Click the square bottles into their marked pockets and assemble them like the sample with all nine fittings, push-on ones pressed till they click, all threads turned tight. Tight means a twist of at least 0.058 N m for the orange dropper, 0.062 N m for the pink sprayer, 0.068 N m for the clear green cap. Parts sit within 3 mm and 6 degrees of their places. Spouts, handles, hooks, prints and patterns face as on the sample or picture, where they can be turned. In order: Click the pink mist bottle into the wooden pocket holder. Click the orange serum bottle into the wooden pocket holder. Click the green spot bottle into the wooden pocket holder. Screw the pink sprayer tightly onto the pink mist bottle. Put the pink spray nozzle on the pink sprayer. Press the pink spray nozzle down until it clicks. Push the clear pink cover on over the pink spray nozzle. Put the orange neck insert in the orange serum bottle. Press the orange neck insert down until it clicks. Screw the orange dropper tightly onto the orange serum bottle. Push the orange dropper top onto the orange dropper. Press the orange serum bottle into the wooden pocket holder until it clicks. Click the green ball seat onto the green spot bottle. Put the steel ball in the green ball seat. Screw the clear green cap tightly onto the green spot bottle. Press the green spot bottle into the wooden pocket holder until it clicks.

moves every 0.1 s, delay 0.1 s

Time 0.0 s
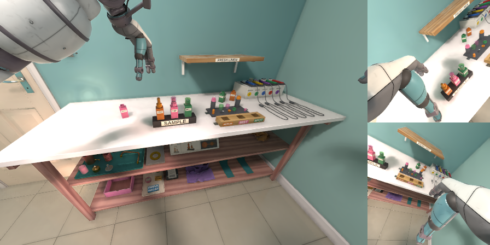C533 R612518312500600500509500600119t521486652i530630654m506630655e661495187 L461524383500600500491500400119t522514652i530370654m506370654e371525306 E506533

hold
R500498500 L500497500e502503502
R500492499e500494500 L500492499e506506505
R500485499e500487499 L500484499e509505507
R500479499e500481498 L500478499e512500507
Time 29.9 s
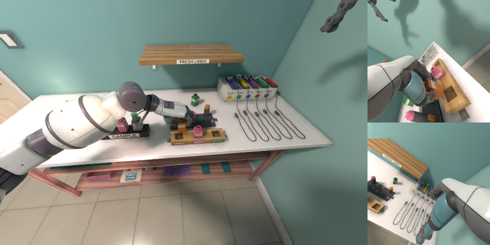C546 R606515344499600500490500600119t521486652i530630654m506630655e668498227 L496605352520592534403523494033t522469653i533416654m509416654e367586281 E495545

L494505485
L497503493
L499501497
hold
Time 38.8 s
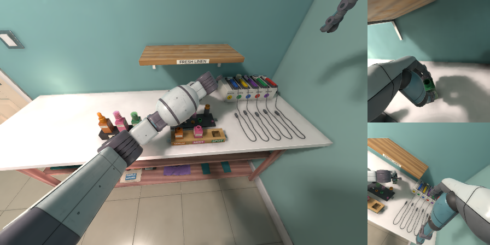C546 R606515344500600500490500600119t521486652i530630654m506630655e667498227 L518615421514594530567513427032t521468653i534416654m508416654e443598312 E495545

L498477482500506500500
L497477468500512500500e471504495
L497479457500519500500e460508491
L500483449499522500500e458511487
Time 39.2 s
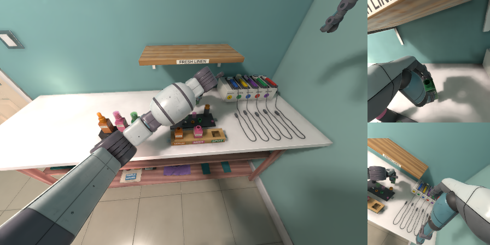C546 R606515344499600500490500600119t521486652i530630654m506630655e667498227 L517606412517594529559514420032t521469653i533417654m509417654e437599311 E495545

L504488446499522500500e463512485
L509492445499521500500e470511485
L513496445499521500500e475511486
L516499446499519500500e481511487
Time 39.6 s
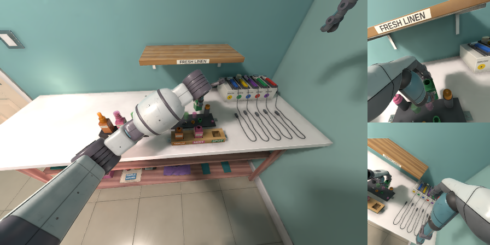C546 R606514344499600500490500600119t521486652i530630654m506630655e668498227 L520602391525594523532514406032t521469653i533417654m509417654e423603306 E495545

L519501447499517499500e487510489
L522502448499513499500e496511491
L525505449e507513494
L526506453e516512496
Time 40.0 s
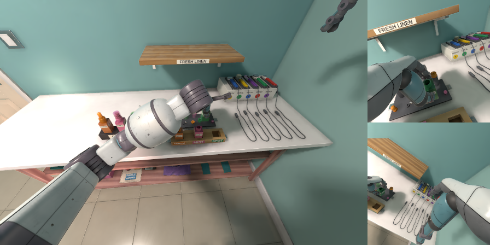C546 R606514344500600500490500600119t521486652i530630654m506630655e668498227 L528602369530594517512514402032t521469653i533417654m509417654e417607301 E495545

L525507460
L521507469
L516506478
L510504487
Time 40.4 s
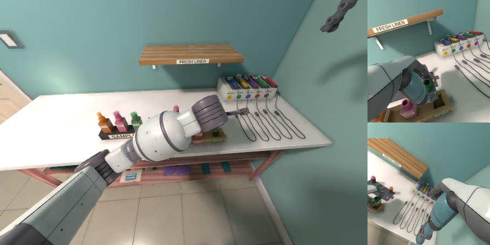C546 R606514344500600500490500600119t521486652i530630654m506630655e667498227 L537604354530594517512514402032t521469653i533417654m509417654e423612300 E495545

L506503493
hold
hold
hold
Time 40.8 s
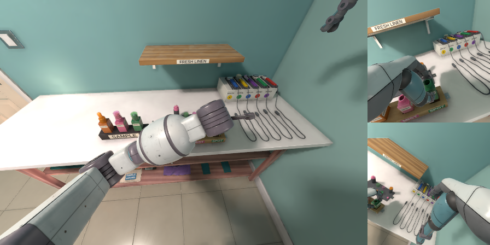C546 R606514344500600500490500600119t521486652i530630654m506630655e667498227 L540606351530594516512514402032t521469653i533417654m509417654e426614299 E495545

L501502500499501500500
L502505500498502500500
L502507500
L501507500
L501508499e497501498
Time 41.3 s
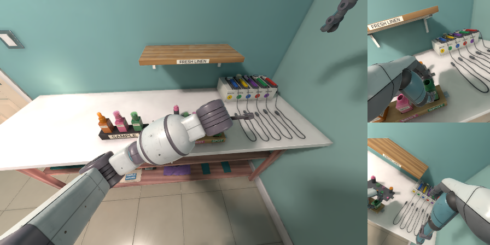C546 R606514344500600500490500600119t521486652i530630654m506630655e667498227 L540607351530594514510512401032t521469653i533417654m509417654e426614298 E495545

L500509500
L500510500
L500510500
L500509500
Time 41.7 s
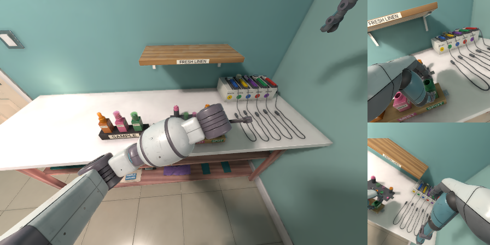C546 R606514344500600500490500600119t521486652i530630654m506630655e667498227 L540611351530594514510512401032t521469653i533417654m509417654e425615297 E495545

L500508500
L500509500
L500513500
L500516500
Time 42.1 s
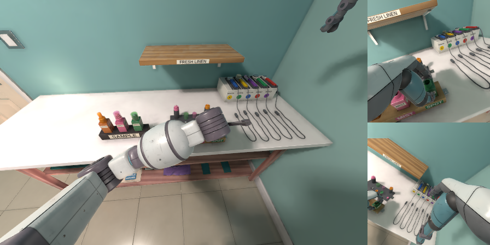C546 R606514344500600500490500600119t521486652i530630654m506630655e667498228 L540613352530594515510512401032t521469653i534416654m509417654e425617296 E495545

L500518500
L500518501
L501518501
L501518501
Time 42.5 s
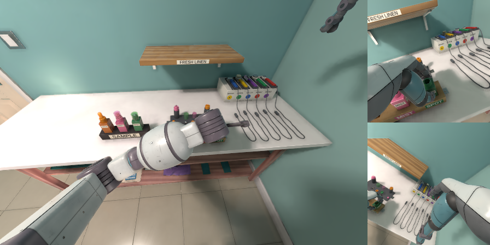C545 R606514344500600500490500600119t521486652i530630654m506630655e668498228 L540614352531594515510513401032t522468652i534416654m510416654e424618296 E495545

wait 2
L501511501t501483496i499509498m499509498e499500500
L500505500t499500500i500501500m500501500e500498502
L500504500t500501500i500499500m500500499e501499502
L500503500m500499500e501500500
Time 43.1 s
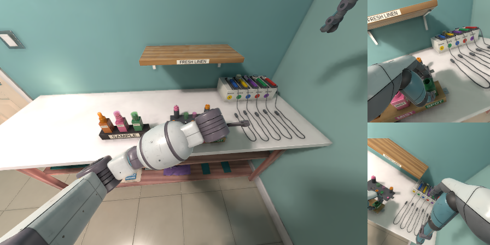C545 R606514344500600500490500600119t521486652i530630654m506630655e668498228 L540614351530594515510513401033t522469653i534415654m510415654e424617296 E495545

Lt500500499i500499500e501500500
L500499500m500499500
L500495500t500504500i500495500m500496500
L499487500t500508501i499492500m500492500
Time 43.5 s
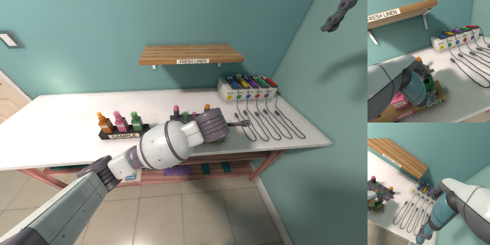C546 R606514344500600500490500600119t521486652i530630654m506630655e667498227 L540614351530594514510512401037t522470652i534413655m510413654e424617296 E495545

L496477501t499508501i499493500m499494500
L490470503t499504501i500498500e498486511
L478469508e487483509
L466473514499500501500t500499500e476483506
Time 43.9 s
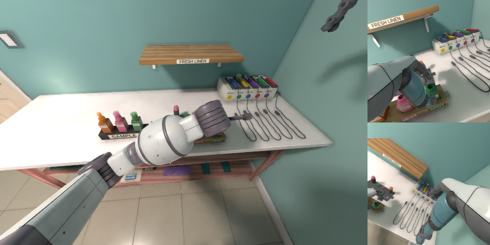C546 R606514344500600500490500600119t521486652i530630654m506630655e667498227 L538606352530594514510512401051t522478653i533406655m509407654e424613299 E495545

L459483521497500505500e473481506
L458490525495501511500
L459495529492502518500
L461496532490503522500
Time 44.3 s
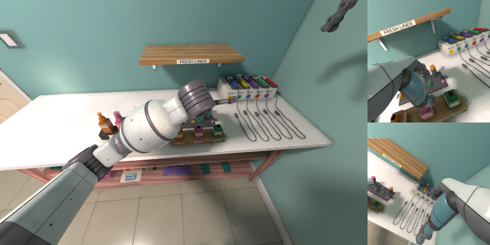C546 R606514344500600500490500600119t521486652i530630654m506630655e668498227 L523598359524597511509509401050t522477653i534407655m509407654e415605302 E495545

L462497533492502518500
L462497533496501510500e482476506
L461497534499500504500e476485499
L461496535e476488496
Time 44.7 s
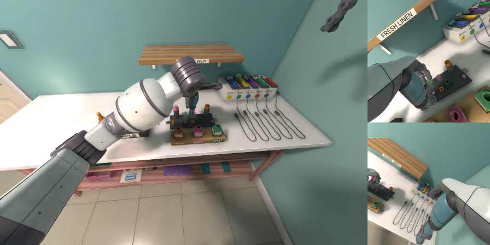C546 R606515344499600500490500600119t521486652i530630654m506630655e667498227 L506597371501600500505499400050t522477653i534407655m509407654e410593307 E495545

L466499532
L473499528
L482503521
L488504514
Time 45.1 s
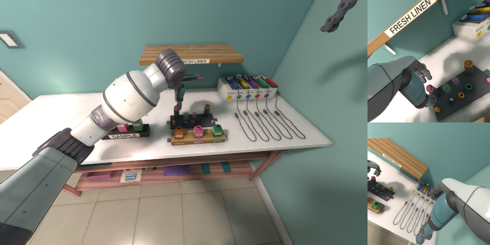C546 R606514344500600500490500600119t521486652i530630654m506630655e668498227 L492596384500600499505499400050t522477653i534407655m509407654e402589306 E495545

L494505507
L498504502
L500502500
hold
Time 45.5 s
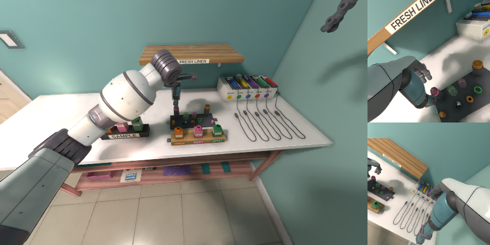C546 R606514344500600500490500600119t521486652i530630654m506630655e667498227 L489598388500600500505500400050t522477653i534407655m509407654e401590305 E495545

L500500500
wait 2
L499504500t500497500i500504500m500502500
L499509500t500495500i500505500m500504500
L499515499i500505500
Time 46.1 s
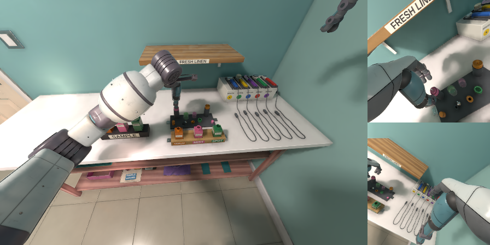C546 R606514344500600500490500600119t521486652i530630654m506630655e667498227 L489598388500600500505500400049t522477653i534408655m509407654e401590305 E495545

L500518500t500496500i500505500m500504501
L500517500t500496500i500504500m500504501
L500513500m500504500
L500509500t500497499i499502499m500502499e497502498
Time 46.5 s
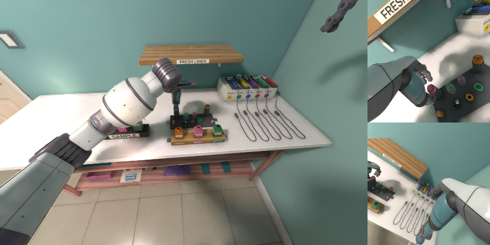C546 R606514344500600500490500600119t521486652i530630654m506630655e667498227 L489605388500600500505500400038t522471653i534414655m509412655e400593303 E495545

Lt501487498i499507499m500506498
L500501500t500501500i500499500m501500500
Lt500494499i500503500m500504500
Lt499505501i500497501m500498501
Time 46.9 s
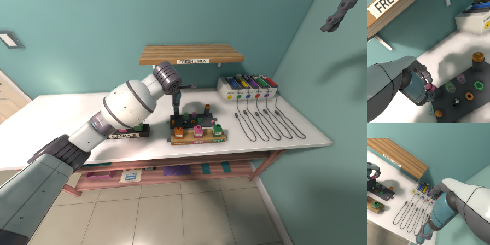C546 R606514344500600500490500600119t521486652i530630654m506630655e667498227 L488607388500600500505500400026t522464652i533419654m509417653e399594302 E495545

hold
hold
Lt500498500i500504500m500504500
Lt500495500i500506500
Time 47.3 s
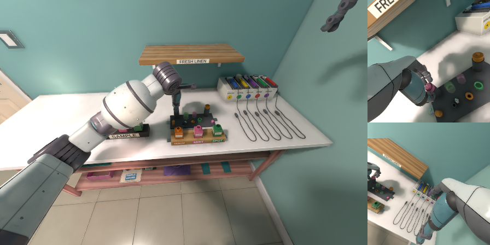C546 R606514344500600500490500600119t521486652i530630654m506630655e667498227 L488607388500600500505500400032t521468653i533416655m509415654e399594302 E495545

Li500506500m500505500
Lt500496500i500506500m500505500
Lt500501500i500501499m500505500
Lt500499500i500502499m501500500
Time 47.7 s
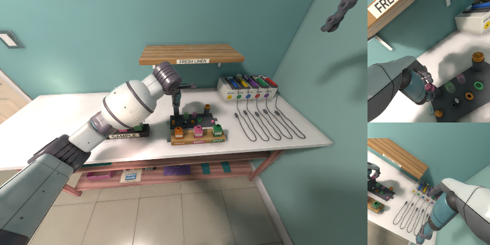C546 R606514344500600500490500600119t521486652i530630654m506630655e667498227 L488607388500600500505500400023t521465653i533421655m509421654e399594302 E495545

Lt500495499i500503499m500500499
Lt501490498i500505499m500501499
L500497500t501493498i500504499
L500491500i499504499
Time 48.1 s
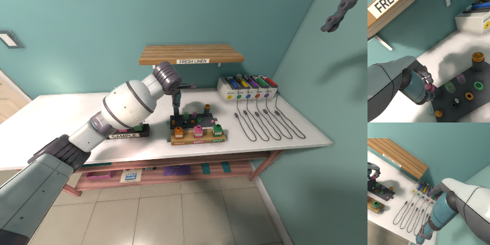C546 R606514344500600500490500600119t521486652i530630654m506630655e667498227 L488607388500600500505500400022t521464653i534422655m509421654e399594302 E495545

L500481500t501493499i499505499m500503499
L501472500t501493499
L504466495
L509466488t501492498m499503499e505484510
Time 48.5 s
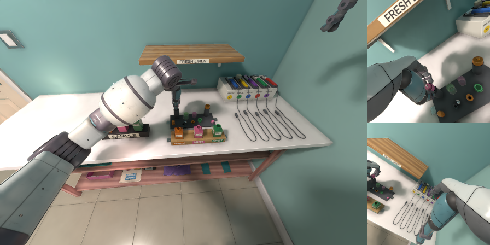C546 R606514344500600500490500600119t521486652i530630654m506630655e667498227 L489600388500600500505500400021t521464653i534423655m509421654e400591304 E495545

L516473477500501500500
L524482466
L529491459t502492498m500504499e513500507
L531494458t502491497i499506498e506485510
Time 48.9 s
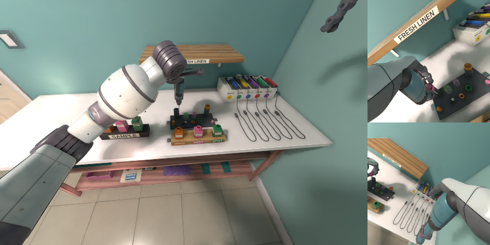C546 R606515344500600500490500600119t521486652i530630654m506630655e667498227 L495589379500600500504500400021t521463653i534423655m508422654e403587308 E495545

L530494458499501501500e499467514
L530493458e497456516
L528496460499501500500t501490498e499457515
L525497465e502458514
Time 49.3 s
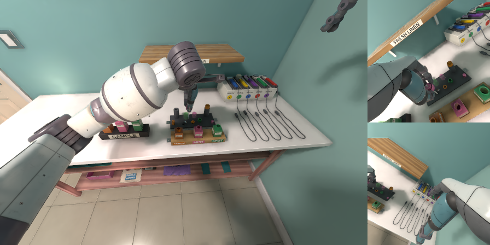C546 R606514344500600500490500600119t521486652i530630654m506630655e667498227 L507587362499600501503501400020t522463652i534423655m509422654e404577312 E495545

L519499472e502463511
L514500479e503467509
L509502487499501500500e500475505
L505502494e499482503
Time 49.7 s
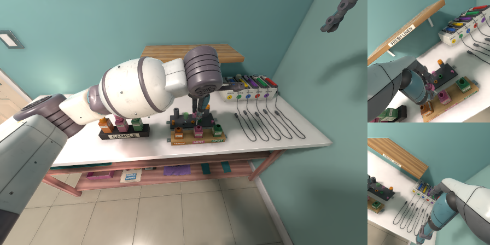C546 R606514344500600500490500600119t521486652i530630654m506630655e667498227 L516586350499600501503501400020t522463653i534423655m509422654e405562317 E495545

L501501498e498488501
hold
L500500500
hold
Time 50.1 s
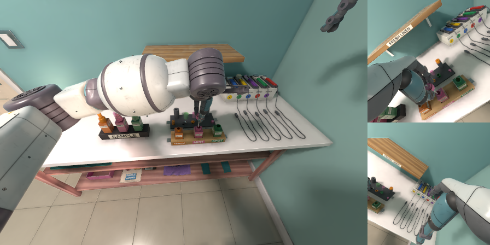C546 R606514344500600500490500600119t521486652i530630654m506630655e667498227 L517586348499600500502500400020t522463653i534423655m509422654e405556318 E495545

hold
L501501501
L502502501502500500500
L502505501
L501507500501499500500
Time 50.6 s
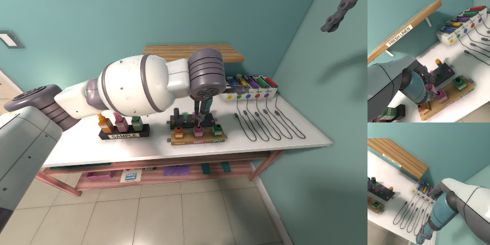C546 R606514344500600500490500600119t521486652i530630654m506630655e667498227 L517587349499600501502501400020t522463653i534423655m509422654e405557318 E495545

L500509500500493500500e505493503
L500512500500486500500e510482506
L501516500500478500500e518471510
L501519500500472500500e525466512
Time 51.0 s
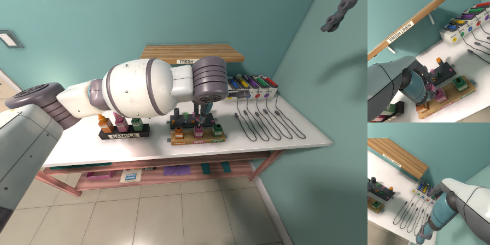C546 R606514344500600500490500600119t521486652i530630654m506630655e668498227 L518591349499600502511502401020t522463653i534423655m509422654e407554319 E495545

L501522500500469501500e531464513
L501520501500469501500e533465511
L500518501500473501500e530473508
L500514501500478500500e523480505
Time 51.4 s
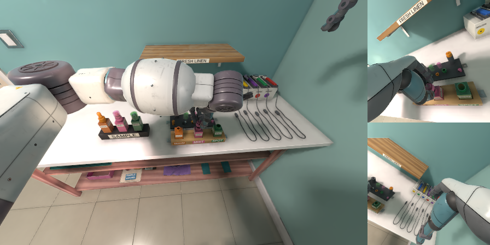C546 R606514344500600500490500600119t521486652i530630654m506630655e667498227 L518599349499600501550502413020t522463653i534423655m509422654e418541324 E495545

L500511500500483500500e519484504
L500508500500488500500e516484503
L500504500500493501500e511489502
L500502500e503494500
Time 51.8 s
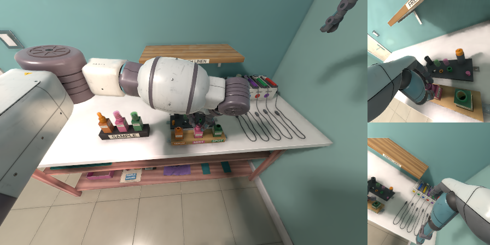C546 R606514344500600500490500600119t521486652i530630654m506630655e667498227 L518604349499600501570502429020t521463653i534423655m509422654e426533326 E495545

L500502500
hold
hold
L500501500499508500500e495488499
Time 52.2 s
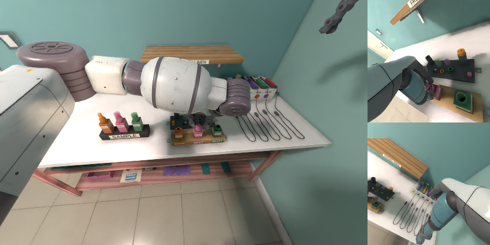C546 R606515345500600500490500600119t521486652i530630654m506630655e668499228 L518605350498600501572502431020t521463653i534423654m509422654e427533326 E495545

L500501500499516500500e489473496
L500501500500527499500
L499501500500537499500e466480489
L498502499500545499500m500505498e453496487
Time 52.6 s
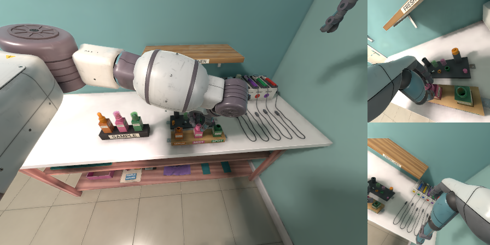C546 R606515344500600500490500600119t521486652i530630654m506630655e667498227 L518605350498600501557502418020t521463653i534424654m509422654e423525324 E495545

L499501499500550499500
L499502499500552499500
L498500500500553499500e445498476
L498501500500552499500
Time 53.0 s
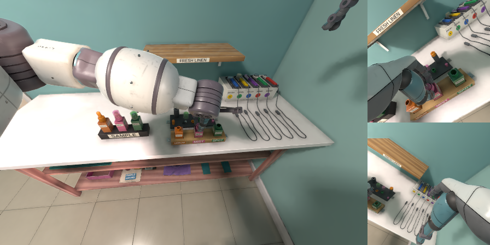C546 R606513344499600500490500600119t521486652i530630654m506630655e667497227 L518603349499600502495502400020t522463653i534424654m509422654e404522318 E495545

L499501500500549499500e460496479
L499502500499543498500
L499501501499537498500
Re500499500 L499501501499534499500e490491492
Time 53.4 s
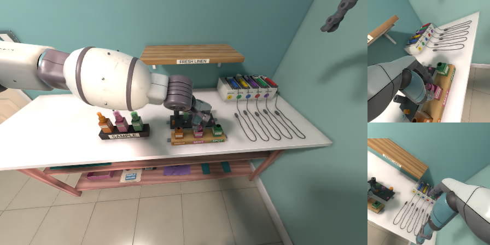C546 R606514344500600500490500600119t521486652i530630654m506630655e668498228 L518604349500600502434501425020t522463653i534424654m509422654e390521310 E495545

L499501501500532499500
L500501501500530499500
L500501501500528499500e495522501
L500500501500528499500e494546503
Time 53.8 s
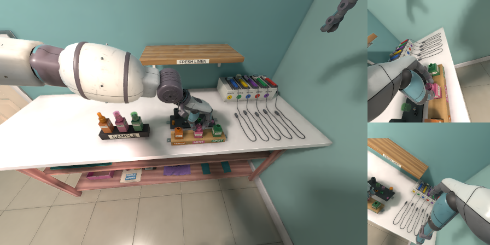C546 R606514344500600500490500600119t521486652i530630654m506630655e667498228 L517604349501600502408502461020t522463653i534424654m509422654e387519309 E495545

L500501501499531499500e498564505
L500501501499535500500
L500501501500537500500
L501501501500541500500
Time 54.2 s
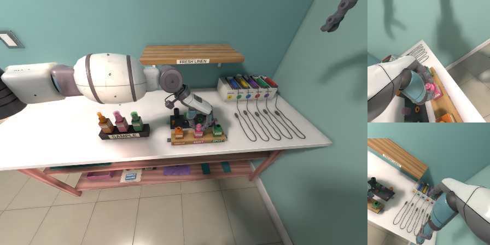C546 R606514344500600500490500600119t521486652i530630654m506630655e668498227 L517604349502600501400502502020t522463653i534424654m509422654e387538310 E495545

L501501501500546500500
L501501502499550500500e545517521
L501501502499552500500
L501501501500550500500e551502520
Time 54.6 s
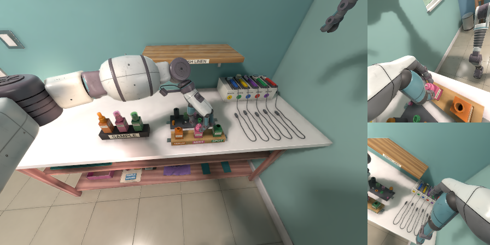C546 R606514344500600500490500600119t521486652i530630654m506630655e667498227 L517605350503600500419502559020t522463653i534424654m509422654e399548317 E495545

L502501501500545501500e548493517
L501500501500536501500e539487513
L501500500500526501500
L500501500500515501500
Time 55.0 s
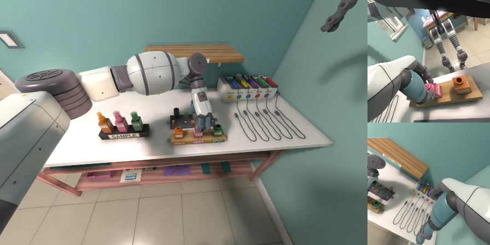C546 R606514344500600500490500600119t521486652i530630654m506630655e667498227 L518604350502600498468503595020t522463653i534424654m509422654e417547323 E495545

hold
hold
hold
hold
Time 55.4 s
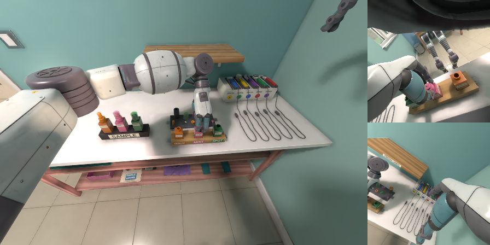C546 R606514344500600500490500600119t521486652i530630654m506630655e667498227 L518605350501600498481502598020t522463653i534424654m509422654e421546324 E495545

L500500501500502500500t500494499i499503499m500503499
L500500501500504500500t500499500i500501500m500501500
Lt500501500i500499500m500499500
hold
